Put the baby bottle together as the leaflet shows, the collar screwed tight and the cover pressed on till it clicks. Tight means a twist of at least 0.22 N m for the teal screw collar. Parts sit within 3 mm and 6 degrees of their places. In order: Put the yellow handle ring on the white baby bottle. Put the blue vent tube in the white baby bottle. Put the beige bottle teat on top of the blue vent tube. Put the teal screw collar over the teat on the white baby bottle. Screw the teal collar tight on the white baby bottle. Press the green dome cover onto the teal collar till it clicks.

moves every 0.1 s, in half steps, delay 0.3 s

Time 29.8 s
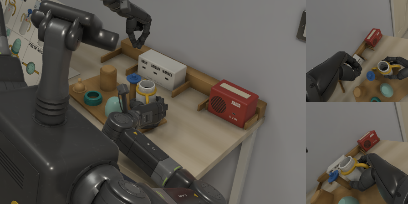C534 R512717567485531594599500516051t515513624i521579625m504580625r488580622l473575609e548719465 L502678583500600500413500451000t515458624i524449626m506449626r491460563l479461557e403626559

L499538498t500506500i501492501m500493500r500500502l500500501
L498570501t500513500i501487501m500486500r499499503l500500503
L498590501t500515500i500485500m500485500r499499503
L498584499i499490499r500500502
L499562498r500500502l500500501
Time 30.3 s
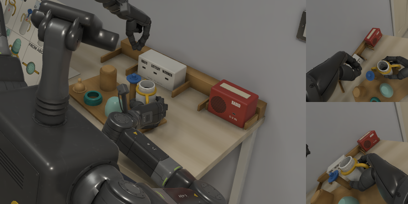C534 R512717567485531594599500516051t515513624i521579625m504580625r488580622l473575609e548719465 L502683583500600500413500451000t515460624i524445626m506446625r491460563l479461557e403628561

L499534498
L499514496r500500501
hold
hold
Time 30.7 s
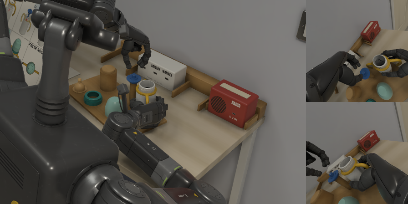C534 R512717567485531594599500516051t515513624i521579625m504580625r488580622l473575609e548719465 L502698584500600500413500451025t515473624i524433625m507433625r490460566l479461559e405631563

hold
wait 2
L501516498t500497500i500502500m500503500
L501534498t500496500i500504500m500505500
L499532498t500496500m500505500
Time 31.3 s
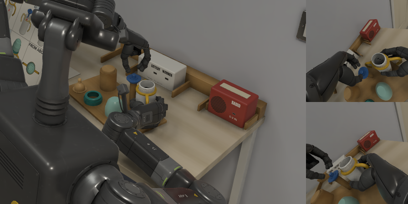C534 R512717567485531594599500516051t515513624i521579625m504580625r488580622l473575609e548719465 L502699584500600500413500451026t515474624i524432625m507433625r490460566l479461559e404631563

L499512498t500496500i500504500m500505500
Lt500497500i500504500m500505500
Lt500497500i500504500m500505500
Lt500497500i500504500m500505500
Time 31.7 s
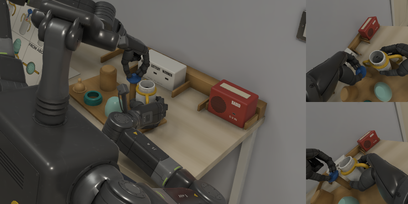C534 R512717567485531594599500516051t515513624i521579625m504580625r488580622l473575609e548719465 L502704584500600500413500451017t515469624i524437625m507438625r490460566l479461559e406632564

Lt500501500i500504500m500500499
Li500504500m500499499
Li500504500
Li500505500
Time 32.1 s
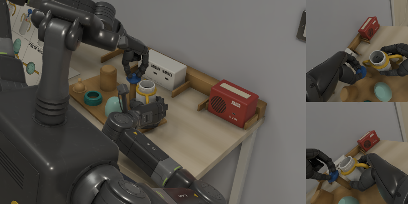C534 R512717567485531594599500516051t515513624i521579625m504580625r488580622l473575609e548719465 L502704584500600500413500451012t515468625i524442625m507442626r490460566l479461559e406632564

Li500505500
Lt500498500i500501500
Lt500493499i499501499m500502500r500500498l500500499
Lt500494499r500500497l500500498
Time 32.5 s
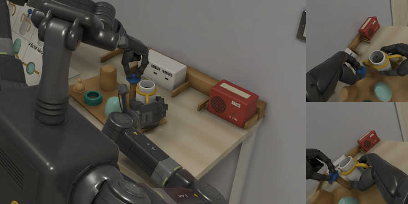C534 R512717567485531594599500516051t515513624i521579625m504580625r488580622l473575609e548719465 L502704584500600500413500451011t515469624i524446626m507441625r490460566l479461559e406632564

Li499503499m500503500r500500497l501500497
Lt501495499i499504499m499504499r500500497
Lt501494498m499504498r500500497l501500498
Lt501493498r500500497l500500498
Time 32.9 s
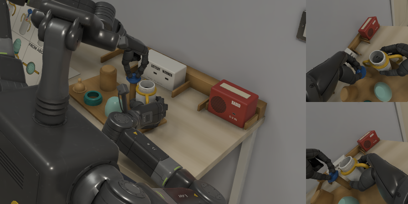C534 R512717567485531594599500516051t515513624i521579625m504580625r488580622l473575609e548719465 L502704584500600500413500451009t515467624i524445626m507441626r490460564l479460557e406632564

Ll500500498
L499496498r500499498l500499498
L499484498
L501468498
L501446498i499505498r499499499
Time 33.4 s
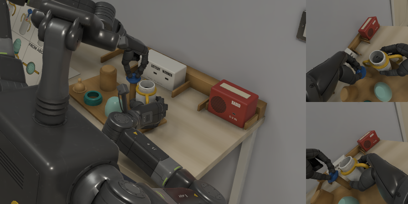C534 R512717567485531594599500516051t515513624i521579625m504580625r488580622l473575609e548719465 L502704584500600500413500451009t515467624i523446626m506442625r490460560l479460554e406632564

L499428498
L499418496i499506498l500500499
Rt501529494i499485498m500488497r500495499 L501414496r500499499
L501418496m500501500
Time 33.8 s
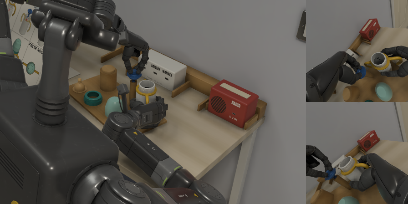C534 R512717567485531594599500516051t515513624i521579625m504580625r488580622l473575609e548719465 L502697584500600500413500451007t515467624i523445626m506444624r490459559l479459553e404630562

L502426493t502493499
L515436473r500500499l500499499
L531448450501500502500t502493498m500502499
L544462429i499506498
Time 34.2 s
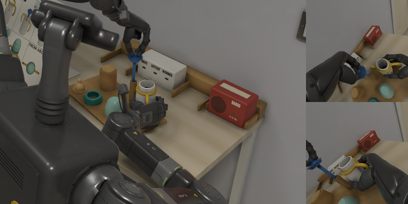C534 R512717567485531594599500516051t515513624i521579625m504580625r487580621l473575609e548719465 L502682584500600500413500451006t514466624i524446626m506444624r490458558l478459553e403627560

L549476422501500504500t502493498r500499499e545464483
L540486435i498507497e536482496
L527492455e525494501
L512494478t502491498
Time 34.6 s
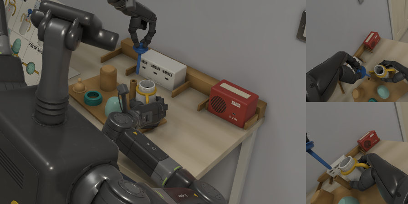C534 R512717567485531594599500516051t515513624i521579625m504580625r487580621l473575609e548719465 L508673574499600501413499451006t515466624i524445626m506445624r490458557l478458552e410619555

Lt503491498r500500499l500500499
L501496496
hold
hold
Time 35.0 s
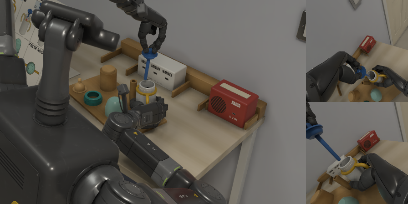C534 R512717567485531594599500516051t515513624i520579625m504580625r487580621l473575609e548719465 L512672567498600501413498451006t515466624i524445626m506445624r490457557l478458552e413618555

hold
hold
L498520499499500498500
L498546499
L498568499501500496500
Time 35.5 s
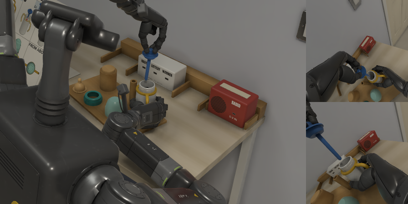C534 R512717567485531594599500516051t515513624i520579625m504580625r487580621l473575609e548719465 L513672566498600501413499451006t515466624i524445626m506445624r490457556l478458551e413618555

L498574499501500496500
L497576497501500496500
L497574497501500496500t501494498i499506498m500501500
L497564497501500496500t500498499i500502499
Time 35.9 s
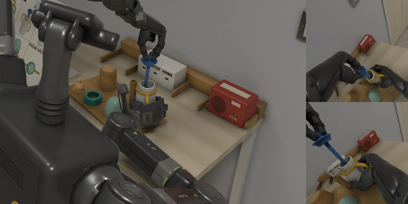C534 R512717567485531594599500516051t515513624i520579625m504580625r487580621l473575609e548719465 L512681567500600501413500451006t515466624i524445626m506445624r490457556l478458551e413620558

L499546496t500501500i500499500m500499500
L499522496t500501500i500498500
L499506498t500502500i499498500m500498500
Lt500502500i499498500m500497500
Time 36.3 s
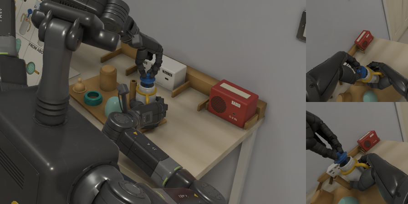C534 R512717567485531594599500516051t515513624i520579625m504580625r487580621l473575609e548719465 L512695567503600501413503451007t515466624i524445626m506445624r490457556l478458551e415623560

Lt500505500i500493500m500494500r500501501l500501501
Li500492500m500493501r500501502
Lt500502500r500502506l500501504
Lm500497501r500501504l501501503
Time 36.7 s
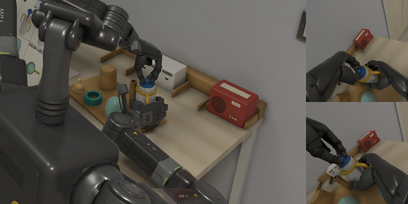C534 R512717567485531594599500516051t515513624i520579625m504580625r487580621l473575609e548719465 L512697567503600501413503451012t515469624i523442626m506442624r490457556l478458551e415623560

L496486499t500503500i500496499m500495500l501501506
Rt499529494r501495499 L488468503t500509500i500491500m500490500r500502503
L464470519t500512500i500489500m500488500r500502503l501501504
L428496541r500501503l500500502
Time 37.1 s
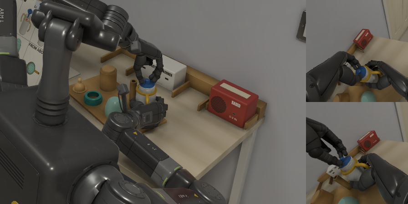C534 R512717567485531594599500516051t515513624i520579625m504580625r487580621l473575609e548719465 L512697567503600501413503451022t515472624i523434626m506436625r490459561l478460554e414623560

L398524558501500502500
L387540565r500499501l500500501
L387546565499500502500r500499501
L387548565r500499501
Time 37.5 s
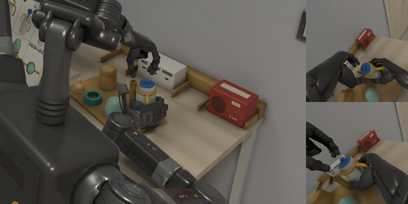C534 R512717567485531594599500516051t515513624i520579625m504580625r488580621l473575609e548719465 L503694573503600501413503451045t515483624i523423626m506423625r490461564l478461559e400631561

L399544556499500504500e414678497
L421536545r500500501
L436530537e481690493
L439528534e495660483
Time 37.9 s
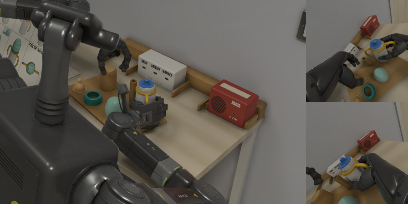C534 R512717567485531594599500516051t514513624i520579625m504580625r488580621l473575609e548719465 L480703586503600500413502451046t515484624i523423626m506423625r490460565l478461560e379659561

L428532539501500504500
L425534542501500504500
L441534533
L466530518
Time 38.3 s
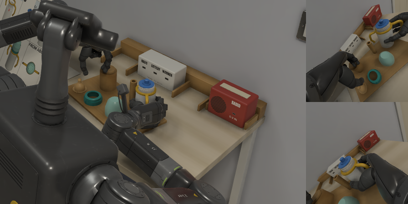C534 R512717567485531594599500516051t514513624i521578625m504580625r488580621l473575609e548719464 L468710594502600500413501451046t515484624i523423626m506423625r490460566l478461560e376692558

Rt501529494r500495499 L485516506
hold
hold
hold
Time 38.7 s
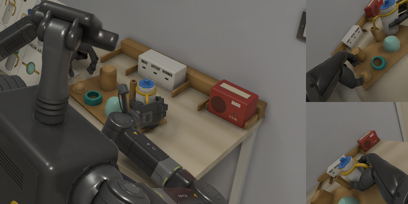C534 R512717567485531594599500516051t514513624i520578625m504580625r488580621l473575609e548719464 L458717600501600500413501451046t515484624i523423626m506423625r490460566l478461560e376702554

hold
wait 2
L501514498
L502532499
L500544500
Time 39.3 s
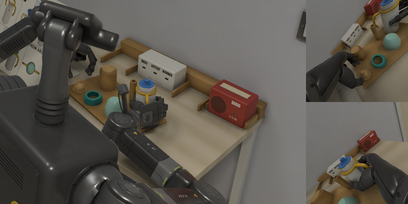C534 R512717567485531594599500516051t514513624i520578625m504580625r487580621l473575609e548719465 L458717600500600500413500451046t515484624i523423626m506423625r490460566l478461560e376702554

L500544500t500497500i500503500m500503500
L499538498t500491500i500509500m500508500
L501530498t500494500i500506500m501506500
L501518498t501495499i500502499m500502499r500500499l501500499
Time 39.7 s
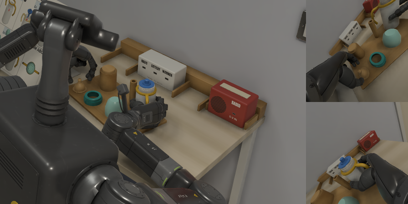C534 R512717567485531594599500516051t514513624i520578625m504580625r487580621l473575609e548719465 L458725600500600500413500451045t515484624i523424626m506423625r490460566l478461560e375706552

Lt500499500i500502500m500501500r500499500l501500500
Lt500501500i500505500m500504500r499500500
Li500504500r500500501
Li500499500m500504500
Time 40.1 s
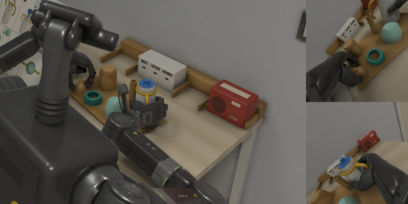C534 R512717567485531594599500516051t514513624i520578625m504580625r487580621l473575609e548719465 L458729600500600500413500451033t515477624i523429625m506429625r490460566l479461559e375708550

Rt502529494r501496500 Lt500495500i500501500m500499500r500500499l500500499
Lt501492499i500503499m500500499r500500497l500500498
Lt500494499i500503499l500500497
Li500505499m500502500r500500497
L501482496t500495499r500500497l501500497
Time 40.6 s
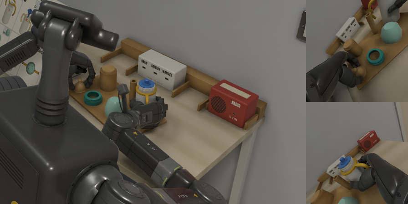C534 R512717567485531594599500516051t515513624i520579625m504580625r488580621l473575609e548719465 L458729600500600500413500451030t515477624i524431626m506432625r490460566l479461559e375708550

L507456494t501495499
L528428482r500499498l500499498
L560408462t501494499i499504499
L574412454r500499499l500499499
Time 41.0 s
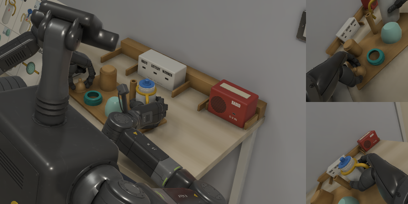C534 R512717567485531594599500516051t515513624i521579625m504580625r488580621l473575609e548719465 L458727600500600500413500451029t514476624i524432625m506433625r490460562l479461556e376707551

L565436459m500502499r500499498l500499499
L549460467t501493499i499505499
L542470472l500499499e503320503
L542470473t502493499r499499499l500500499e518324497
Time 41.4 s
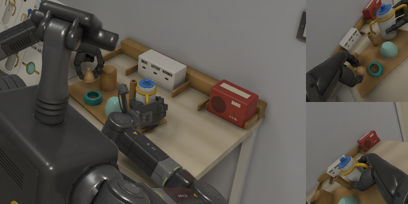C534 R512717567485531594599500516051t515513624i521579625m504580625r488580621l473575609e548719465 L469712594500600501413500451029t515476624i524432625m506433625r490459560l479460554e377686561

L553466468500500500500e537354500
L578450453
L605434437
L621424426
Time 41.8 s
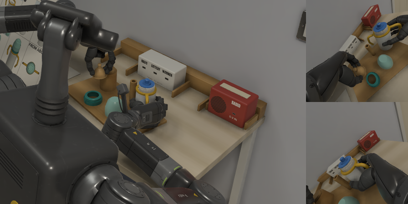C534 R512717567485531594599500516051t515513624i520579625m504580625r488580621l473575609e548719464 L477706588499600500413500451029t515476624i524432625m506433625r490458558l478459553e380654561

L622430424
L609444432
L590464443e590452493
L556492463e556488507
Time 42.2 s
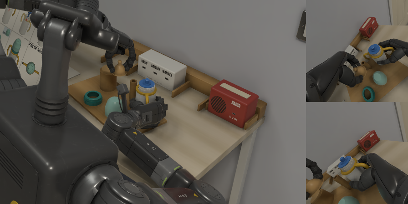C534 R512717567485531594599500516051t516513624i520579625m504580625r488580621l473575609e548719465 L496694577499600501413499451029t516476624i524432625m506433625r490458558l478459553e401628560

L528510480e529508513
L507514494
L501504496
Lt500493499r500500499
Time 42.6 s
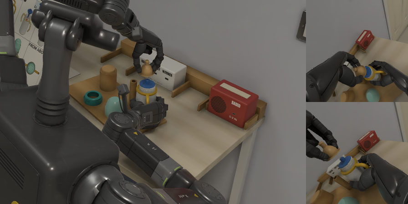C534 R512717567485531594599500516051t516513624i520579625m504580625r488580621l473575609e548719465 L512689567499600500413499451029t516476624i524432625m506433625r490458558l478459553e414622559

hold
hold
hold
hold
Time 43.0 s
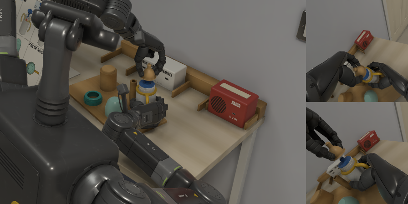C534 R512717567485531594599500516051t515513624i521579625m504580625r488580621l473575609e548719465 L512690567500600500413500451029t515476624i524432625m506433625r490458558l478459553e415622560

L498510501498500501500
L497524503497500503500t500495499i500504499m500501500
L497532503495500504500t500498500i500501500
L500528500t500501500i500499500m500499500
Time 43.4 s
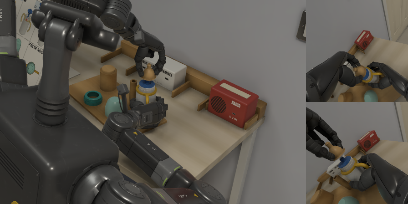C534 R512717567485531594599500516051t515513624i521579625m504580625r488580621l473575609e548719465 L512691567500600500413500451029t515476624i524432625m506433625r490458557l478459553e415623560

L499518498498500501500t500501500i500498500m500499500
Lt500502500i500498500m500498500
Rt500529494i500485498r500496499 Lt500502500i500497500m500497500
Lt500505500i500494500m500494500r500500501l500500501
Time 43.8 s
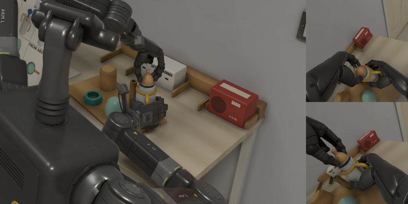C534 R512717567485531594599500516051t516513624i521579625m504580625r488580621l473575609e548719465 L512697568498600497413497451031t514478625i524431626m506432625r490458557l478459553e416624562

Lt501503500r500500502l501501504
Lm500496500r501503504
Lr501503504l500500503
L499484496t500504500i500496500m500495500r500502504l500500503
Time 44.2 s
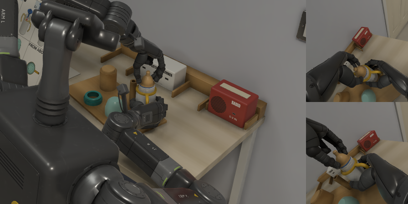C534 R512717567485531594599500516051t515513624i521579625m504580625r488580621l473575609e548719465 L512697568498600497413497451041t515482625i524425626m506427625r490458559l478460554e416624562

L498462499t500510500i500491500m500490500l500500502
L475452507500496500500t500512500i500488500m500487500r500500502
L436460524502492499500m500491500l500500501
L401488539502490499500r500499501
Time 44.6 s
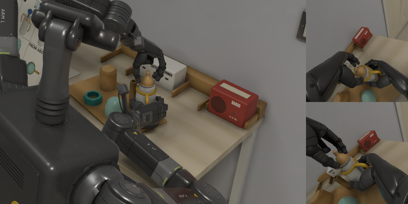C534 R512717567485531594599500516051t515513624i521579625m504580625r488580621l473575609e548719465 L512694568498600497413497451050t515485625i524420626m506421625r490461564l478460558e415624561

L384516545502490499500r500499501
L383540548502488499500t500501500r500499501l501501501
L386552547502488499500
L403562538502490501500r500500501
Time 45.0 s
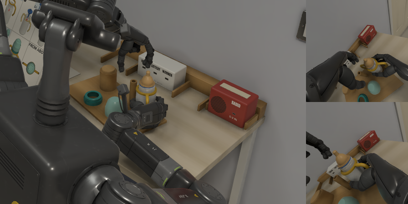C534 R512717567485531594599500516051t515513624i521579625m504580625r488580621l473575609e548719465 L496691575499600498416498446067t515494625i524412626m506412625r490460565l478460559e397632561

L427568527502492501500
L445572520502492501500e464692504
L460576513502494501500e486696496
L471584508501494502500e495662483
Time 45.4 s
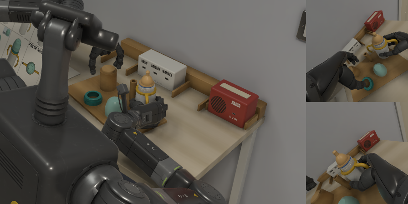C534 R512717567485531594599500516051t515513624i521579625m504580625r488580621l473575609e548719465 L476703583500600499420500440068t515495625i524412626m506412625r490460566l479461560e378659561

L482576503
L492552500
L498526499502498501500
L499510498
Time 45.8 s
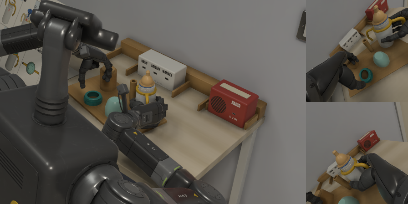C534 R512717567485531594599500516051t515513624i521579625m504580625r488580621l473575609e548719464 L470718585500600499422499437068t515495625i524412626m506412625r490460566l479461560e376690559

hold
hold
hold
hold
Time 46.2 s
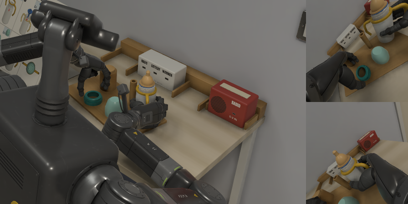C534 R512717567485531594599500516051t515513624i521579625m504580625r488580621l473575609e548719465 L470722585500600500423500437068t515495625i524412626m506412625r490460566l479461560e376693558

hold
L501514498
L502532499t500498500i500502500m500503500
L502540499t500492500i500508500m500508500
L502532499t500489500i500511500m500512500
L501518498t500489500i500511500m500511500
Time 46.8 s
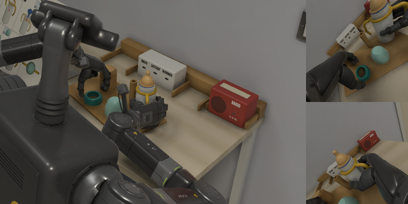C534 R512717567485531594599500516051t515513624i521579625m504580625r488580621l473575609e548719465 L470725586500600500423500437067t515495625i524412626m506412625r490460566l479461560e376694557

Lt500501500i499500500m500499500
Lt501489499i499503499m500503499r500500499l500500499
Lt502478497i499509499m500508498r500500497l500500497
Lt503470494i499514498m499513497l501500497
